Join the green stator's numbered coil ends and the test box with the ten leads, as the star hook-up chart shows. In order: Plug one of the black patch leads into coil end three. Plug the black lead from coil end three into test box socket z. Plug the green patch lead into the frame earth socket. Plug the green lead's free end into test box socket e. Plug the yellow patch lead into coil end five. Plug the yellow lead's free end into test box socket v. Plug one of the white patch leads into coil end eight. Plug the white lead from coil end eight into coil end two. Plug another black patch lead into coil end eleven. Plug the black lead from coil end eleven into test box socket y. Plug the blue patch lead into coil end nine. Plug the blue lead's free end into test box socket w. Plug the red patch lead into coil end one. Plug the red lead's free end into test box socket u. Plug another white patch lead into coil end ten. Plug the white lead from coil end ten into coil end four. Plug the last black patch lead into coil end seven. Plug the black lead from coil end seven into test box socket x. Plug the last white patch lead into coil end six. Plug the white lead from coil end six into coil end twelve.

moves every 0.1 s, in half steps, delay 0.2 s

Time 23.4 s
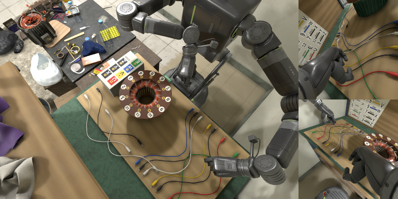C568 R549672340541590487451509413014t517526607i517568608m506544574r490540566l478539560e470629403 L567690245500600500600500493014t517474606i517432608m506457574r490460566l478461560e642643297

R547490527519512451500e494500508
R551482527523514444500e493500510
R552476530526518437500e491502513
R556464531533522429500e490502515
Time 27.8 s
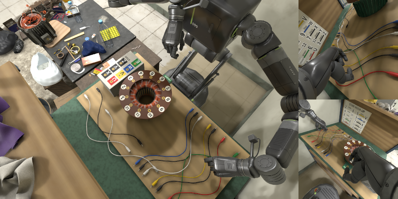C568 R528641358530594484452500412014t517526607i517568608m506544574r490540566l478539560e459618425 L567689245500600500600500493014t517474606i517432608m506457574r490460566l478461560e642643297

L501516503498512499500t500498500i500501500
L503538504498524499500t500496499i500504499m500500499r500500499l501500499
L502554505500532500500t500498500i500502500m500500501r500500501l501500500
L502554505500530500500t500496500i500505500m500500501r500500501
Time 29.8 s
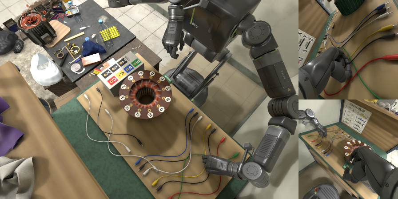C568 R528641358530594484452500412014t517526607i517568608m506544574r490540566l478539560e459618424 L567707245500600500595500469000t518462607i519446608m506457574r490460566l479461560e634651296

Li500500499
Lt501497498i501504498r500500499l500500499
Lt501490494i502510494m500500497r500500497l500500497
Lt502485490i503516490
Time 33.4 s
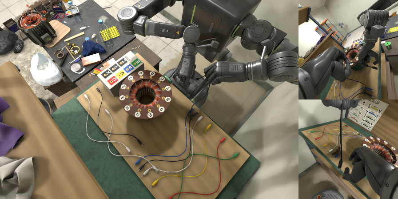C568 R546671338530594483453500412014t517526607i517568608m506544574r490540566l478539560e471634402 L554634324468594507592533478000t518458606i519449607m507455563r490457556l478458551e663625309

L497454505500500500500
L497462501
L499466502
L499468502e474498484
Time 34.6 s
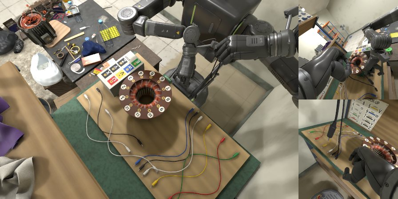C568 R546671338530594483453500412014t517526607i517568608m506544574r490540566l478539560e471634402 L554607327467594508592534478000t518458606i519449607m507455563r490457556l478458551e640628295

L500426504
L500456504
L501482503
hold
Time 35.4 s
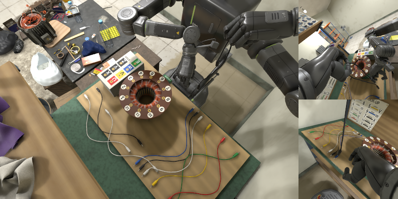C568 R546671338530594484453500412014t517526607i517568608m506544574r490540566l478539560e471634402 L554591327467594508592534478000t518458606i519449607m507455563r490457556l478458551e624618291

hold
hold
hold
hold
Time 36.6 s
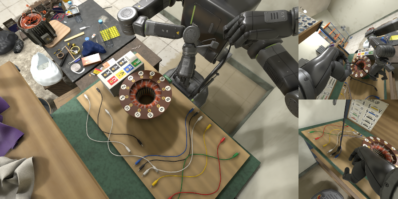C568 R546671338530594483453500412014t517526607i517568608m506544574r490540566l478539560e471634402 L554591327467594508592534478000t518458606i519449607m507455563r490457556l478458551e624618291

hold
hold
hold
hold
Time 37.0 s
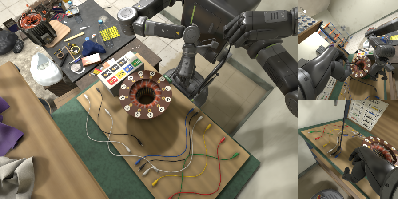C568 R546671338530594483453500412014t517526607i517568608m506544574r490540566l478539560e471634402 L554591327467594508592534478000t518458606i519449607m507455563r490457556l478458551e624618291

hold
hold
hold
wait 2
R498496499498500499500
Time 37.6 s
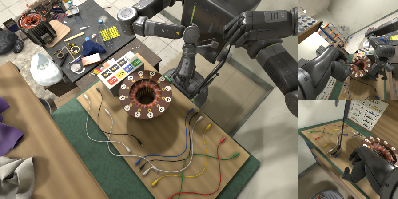C568 R546671338530594483453500412014t517526607i517568608m506544574r490540566l478539560e471634402 L554591327467594508592534478000t518458606i519449607m507455563r490457556l478458551e624618291

R495492479488496496500
R493488458478490495500
R493484444471488494500
R497482442471488494500
R516484452480492496500e511512488
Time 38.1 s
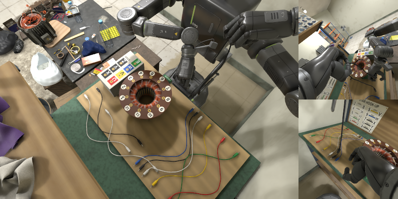C568 R545670333532592478455494411014t517526607i517568608m506544574r490540566l478539560e470636403 L554591327467594508592534478000t518458606i519449607m507455563r490457556l478458551e624618291

R533486468489496499500t500501500e525502470
R542488481496498500500i500499500e530496464 L501498503
R536492487e524496472
R521494495
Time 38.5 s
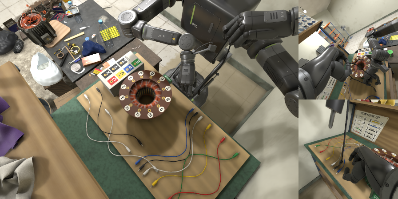C568 R549666322536587467461482410014t517527607i517568608m506544574r490540566l478539560e473639399 L554591327467594508592534478000t518458606i519449607m507455563r490457556l478458551e624618291

hold
hold
R498498504
hold
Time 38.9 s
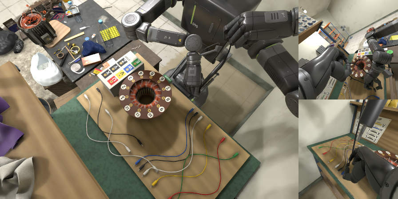C568 R553666321536587467461482410013t517527607i517567608m506544574r490540566l478539560e475638397 L554591327467594508592534478000t518458606i519449607m507455563r490457556l478458551e624618291

R500500500t500503499i500497499m500500499r500500499l501500499 L501498503
Rt500502500i500498500m500499500r500501500l501500500
Rt501504500i501495500m500500501r500501500
R499498502m500500501r500500501
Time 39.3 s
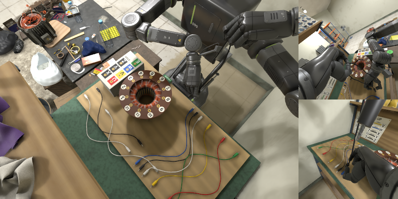C568 R553666321537587467461482410011t517529606i517566607m506544574r490540566l479539559e475638397 L554591327467594508592534478000t518458606i519449607m507455563r490457556l478458551e624618291

Rt500503500i500495500
Ri500495500
Rt500502500i500495500
Rt500502500i501495500
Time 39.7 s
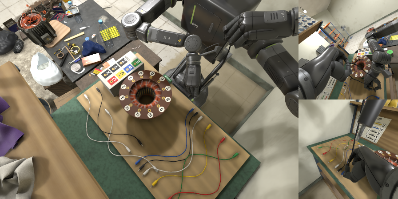C568 R553666320537587467461482410005t518532607i518561608m506543575r490540567l479539560e475638397 L554591327467594508592534478000t518458606i519449607m507455563r490457556l478458551e624618291

Rt500503500i500495500
Rt500503500i501495500
Rt500499499i500499499
Rt501506496i502493496m500500498r500500498l500501498
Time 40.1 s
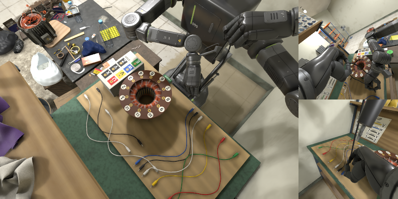C568 R553666320537587467461482410001t517534607i518556609m506543575r490540567l479539560e475638397 L554591327467594508592534478000t518458606i519449607m507455563r490457556l478458551e624618291

Rt502513492i503488491m500500497r500500497l500500497
Rt502517490i503485489m500500497r500500497
Rm500500497r500500497l501500497
Rt502518489i504483489m500500497r500500497
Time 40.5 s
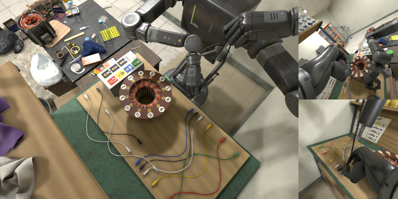C568 R553666320537587467461482410001t518534607i519555608m506543572r490540564l479539558e475638397 L554591327467594508592534478000t518458606i519449607m507455563r490457556l478458551e624618291

Rm500500497r500500497l501501498
Rm500500497r500500497l500500498
R498492504 L496498503
R494470503503502499500m500500497r500501497l500500498 L481504501504492500500
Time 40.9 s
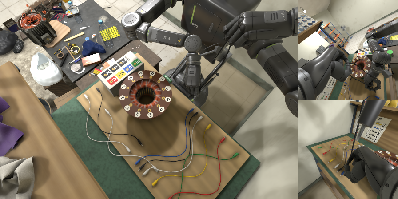C568 R553666320537587467461482410000t518534607i519555609m506544569r490540561l479540555e475638397 L554591327467594508592534478000t518458606i519449607m507455563r490457556l478458551e624618291

R486442504504502500500 L466508500507486499500
R479416505508504502500m500500497r500501498l500501498 L455512499510482498500
R470406509510506503500e496428503 L451512499510480498500
R452412513510506503500m500501498r499501499l500501499e486432518 L448512500510478498500
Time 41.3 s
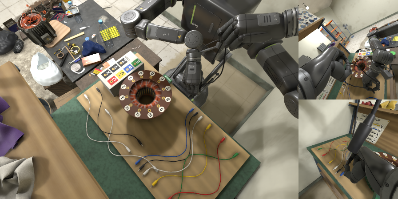C568 R551658321536588468460484410000t518534607i519555609m506544566r490541558l479540553e475635397 L549592326467594509593534485000t518458606i519449607m507455563r490457556l478458551e623618290

R429430519507504504500 L446512499510476498500
R408458524507504504500 L445514498510476498500
R399482528506504501500m500501499r500501499l500501499 L445514498510476498500
R397496529506504501500 L446514499510478498500
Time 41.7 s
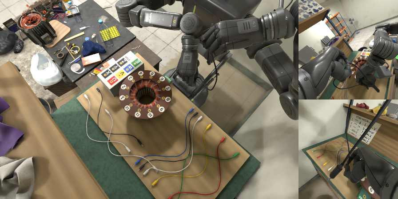C568 R537642324532591473456489411001t518534607i519555609m506545563r490542557l478541552e469622404 L537596325467594511594533505000t518458606i519449607m507455563r490457556l478458551e616617290

R397500529506504501500 L446512499512478499500
R397498529505504503500 L447512497512476499500e471490499
R397498529505504503500 L447514497510476498500e470490500
R397498529505502503500 L449514498510478498500e465490502
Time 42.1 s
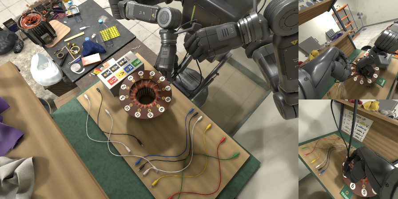C568 R518642329531592476454492411001t518534607i519555609m506545562r490542556l478542551e462624415 L527599325466593513593531520000t518458606i519449607m507455563r490457556l478458551e612617289

R397498529506502501500 L446514499510478498500e461494502
R395498528506504501500 L445514498510476498500e458494503
R397498529505504503500 L446514499510476498500e457492505
R397504529507504504500 L447514497512476499500e459494505
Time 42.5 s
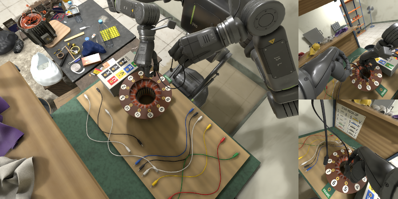C568 R494642335530593480452496412001t518534607i519555609m506545562r490542556l478542551e455626432 L515602323465593515588527540000t518458606i519449607m507455563r490457556l478458551e602614290

R405512527507504504500 L449512498512478499500e460492508
R432544518508506502500 L452512497510478498500
R463574510508506502500 L454512498510480498500
R487580502505504503500e499530511 L456512497510480498500
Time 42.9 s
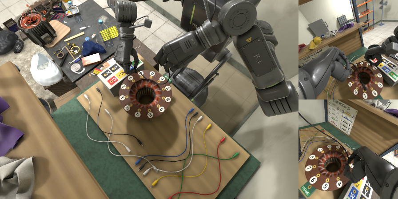C568 R476644340527595483450499413001t518534607i519555609m506545562r490542556l478542551e454627439 L505605323464592516582522553000t518458606i519449607m507455563r490457556l478458551e596613291

R497564501503502504500 L463510497507482499500
R502536501 L478504500504490500500
hold
R504498502500500500500
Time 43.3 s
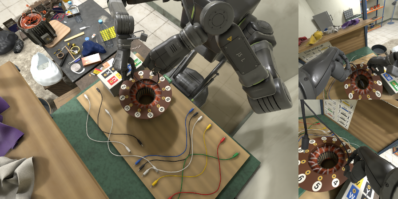C568 R473659340526596486448501415001t518534607i519555609m506545562r490542556l478542551e453633442 L496608322463591517574518565000t518458606i519449607m507455563r490457556l478458551e588612293

hold
hold
hold
R503498499 L503498499
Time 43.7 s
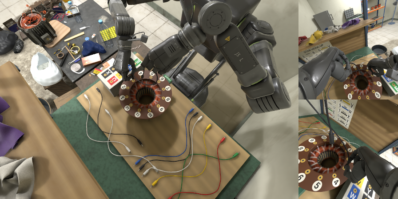C568 R473660340526596486448501415001t518534607i519555609m506545562r490542556l478542551e453634443 L496608322463591518574517565000t518458606i519449607m507455563r490457556l478458551e587612293

L505498498
hold
hold
hold
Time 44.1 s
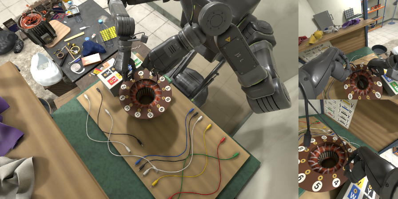C568 R473660340526596486448501415001t518534607i519555609m506545562r490542556l478542551e453634442 L496608321463591518574517565000t518458606i519449607m507455563r490457556l478458551e588612293

hold
hold
hold
hold
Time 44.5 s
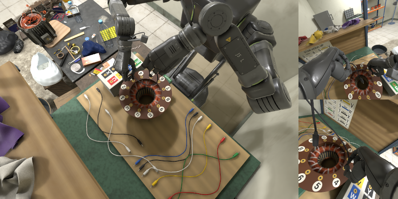C568 R473660340526596486448501415001t518534607i519555609m506545562r490542556l478542551e453634442 L496608321463591518574517565000t518458606i519449607m507455563r490457556l478458551e588612293

hold
hold
hold
hold
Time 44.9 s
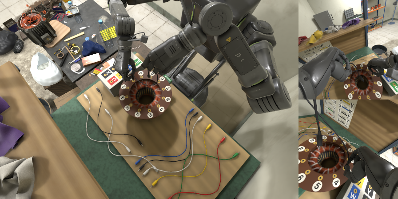C568 R473660340526596486448501415001t518534607i519555609m506545562r490542556l478542551e453634442 L496608321463591518574517565000t518458606i519449607m507455563r490457556l478458551e588612293

hold
hold
hold
hold
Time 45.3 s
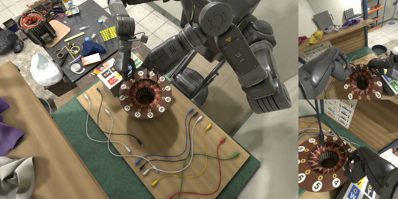C568 R473660340526596486448501415001t518534607i519555609m506545562r490542556l478542551e453634442 L496608321463591518574517565000t518458606i519449607m507455563r490457556l478458551e588612293

hold
hold
hold
R502506501499500502500
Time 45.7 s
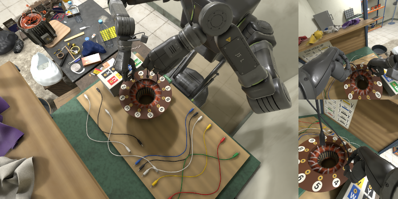C568 R473660340526596486448501415001t518534607i519555609m506545562r490542556l478542551e453634442 L496608321463591518574517565000t518458606i519449607m507455563r490457556l478458551e588612293

R502512501498500504500
R501516503
R501514503
hold
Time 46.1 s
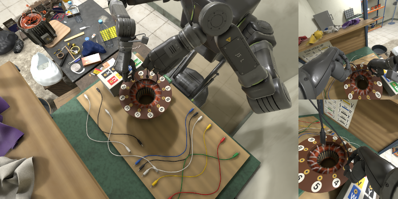C568 R473662340525596485448500415001t518534607i519555609m506545562r490542556l478542551e453635443 L496608321463591518574517565000t518458606i519449607m507455563r490457556l478458551e588612293

R502504501
hold
hold
R502508501t502524483i505478481r500501500
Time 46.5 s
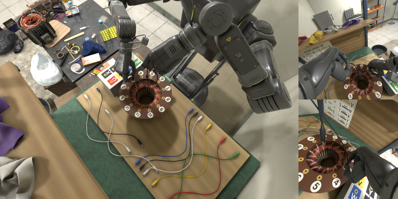C568 R473663340524596485448499415001t518534607i519555609m506545562r490542556l478542551e453636443 L496608321463591518574517565000t518458606i519449607m507455563r490457556l478458551e588612293

R504514502t503527481i506476478
R503520504t503528480i506474477
R502522505
R502526505
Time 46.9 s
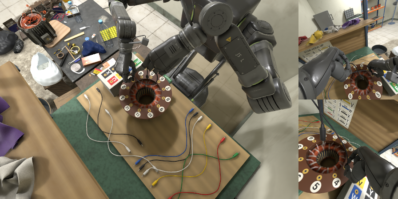C568 R473664340524596484448499415001t517535607i519555609m506545562r490543556l478542551e453636443 L496608321463591518574517565000t518458606i519449607m507455563r490457556l478458551e588612293

R504528505i506474477
Rt504527480i506474479
hold
Rt506520485i505478483
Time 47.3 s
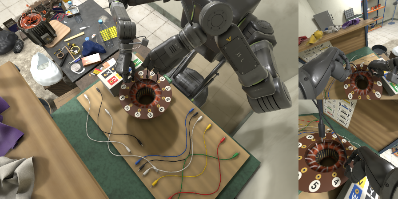C568 R472666341524596484448499415000t514537606i519554607m506545562r490543556l478542551e453637444 L496608321463591518574517565000t518458606i519449607m507455563r490457556l478458551e588612293

R513500505i505478483
Rt507521485
Rt507522483i506477481
Rt507521484i506478482m500500501 L502498501
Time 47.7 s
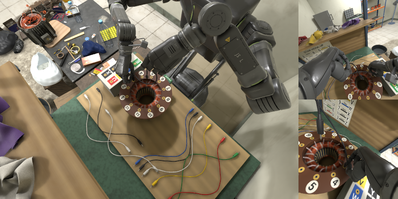C568 R472668340524596485448500415000t515542604i519551606m506545562r490543556l478542551e453638444 L496608321463591518574517565000t518458606i519449607m507455563r490457556l478458551e588612293

R510500498t505513491i503486490m500498503r500498502l500500502
R508500497t504501499i501499498m500499508r500499504l501497505
Rt503489502i498511501r500499506l500499506
Rt502486501i497517501m500500505r500499505l500499504
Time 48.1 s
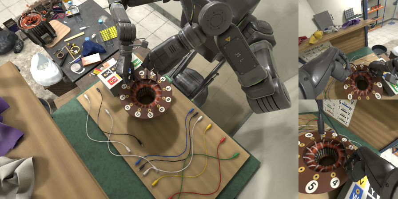C568 R472668340524596485448500415000t515542604i519551607m506544564r490542557l478542552e453638444 L496608321463591518574517565000t518458606i519449607m507455563r490457556l478458551e588612293

Rt502484503i498514502m500500505l500500502
Rt503486503m500500502r500500502l500500502
Rt504491503i500502500m500500503r500500502
Rt501498501r500500502l501500502
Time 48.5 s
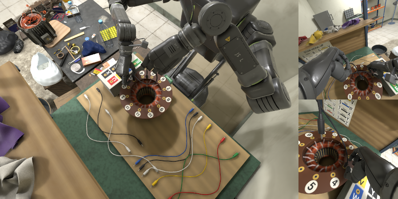C568 R473668340525596485448500415012t516529606i517566608m506544572r490541563l478540557e454638444 L496608321463591518574517565000t518458606i519449607m507455563r490457556l478458551e588612293

Rt500502500
R496494503t499503499r500499501
R490486511499498497500r500499501l500499501
R483478516497496496500
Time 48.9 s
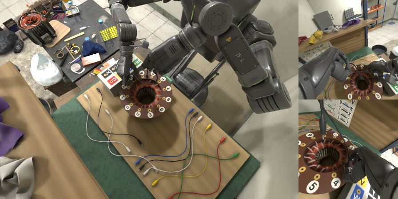C568 R473668340525596485448500415016t518525607i517567608m506544574r490541565l479540559e454638444 L496608321463591518574517565000t518458606i519449607m507455563r490457556l478458551e588612293

R479474518496494495500
R479474518496494495500
R479474518498496495500
R483478516497496496500
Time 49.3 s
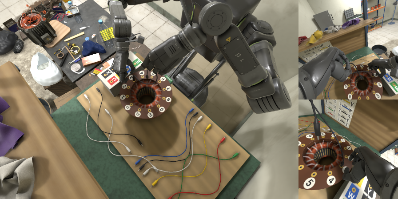C568 R470664343528595484451500413015t517526606i517568608m506544574r490540566l478539560e453638447 L496608321463591518574517565000t518458606i519449607m507455563r490457556l478458551e588612293

R493488510
hold
R502498501
hold
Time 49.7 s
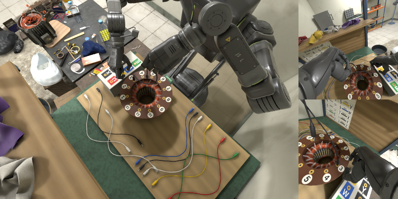C568 R467661345530594483453499412015t517526606i517568608m506544574r490540566l478539560e453637451 L496608321463591518574517565000t518458606i519449607m507455563r490457556l478458551e588612293

R506500497502500501500
R517510489504500505500
R527518483507500508500
R533516481504500509500e501494471
R532510483503500506500i500499500
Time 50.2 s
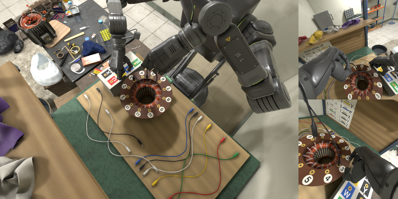C568 R469663343527595486453501412015t517526606i517568608m506544574r490540566l478539560e453637447 L496608321463591518574517565000t518458606i519449607m507455563r490457556l478458551e588612293

R528502485t500504499i500496499m500500499r500501499l501500499
R522500489t500501500i500499500m499500500r500501500l501500500
R514498496
Rm500500501r500500501
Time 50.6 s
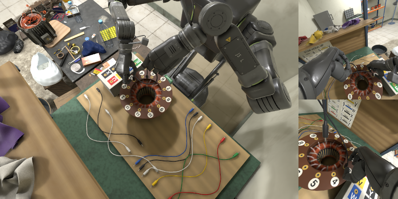C568 R474665340525596487453501412011t517528606i517565607m506544574r490540565l479539559e453636443 L496608321463591518574517565000t518458606i519449607m507455563r490457556l478458551e588612293

hold
hold
R498496504
hold
hold
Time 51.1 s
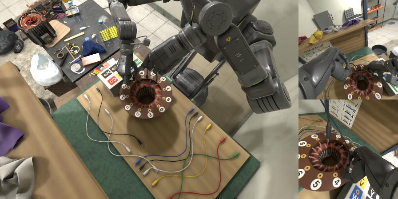C568 R475665340525596487453501412013t517527606i517566608m506544574r490540566l479539560e453636442 L496608321463591518574517565000t518458606i519449607m507455563r490457556l478458551e588612293

hold
R504498502
Rt500503500i500497500
Rt500505500i500495500
hold
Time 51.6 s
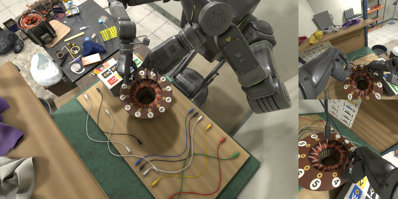C568 R475664340525596487453501412013t517527606i517566608m506544574r490540566l479539560e453636443 L496608321463591518574517565000t518458606i519449607m507455563r490457556l478458551e588612293

Rt500503500i501495500
Ri501495500
Rt500502500i501495500
Rt500502500i500495500
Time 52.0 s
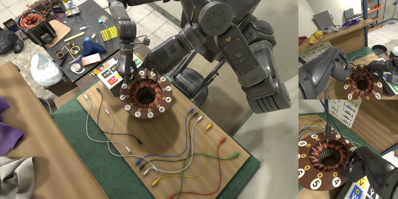C568 R475664340525596487453501412006t517532606i518562608m506544574r490540566l479539560e453636443 L496608321463591518574517565000t518458606i519449607m507455563r490457556l478458551e588612293

Rt500503500i500495500
Rt500498500i500495500
Rt501502498i501496497m500500499
Rt501510494i502491493m500500497r500500497l500500498
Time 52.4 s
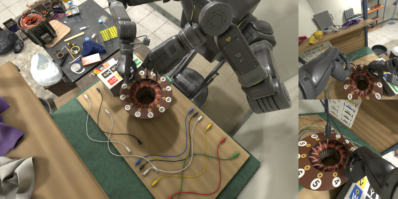C568 R475664340525596487453501412001t517534607i518556609m506544574r490540566l479539560e453636443 L496608321463591518574517565000t518458606i519449607m507455563r490457556l478458551e588612293

Rt502517491i503487490l500500497
Rt502517490i504485489m500500497r500500497l501500497
Rt502518490i504483489m500500497r500500497l501500497
Rm500500497r500500497
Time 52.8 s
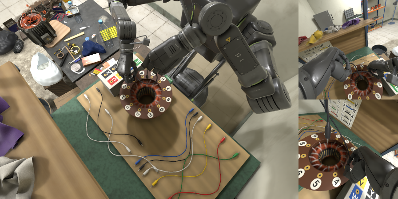C568 R475664340525596487453501412001t518534607i519556608m506544572r490540564l479539558e453636443 L496608321463591518574517565000t518458606i519449607m507455563r490457556l478458551e588612293

Rm500500497r500500497l500500498
Rt502518489i504483488m500500497r500500497l500500498
R501500503
Rm500500497r500501497l500501498
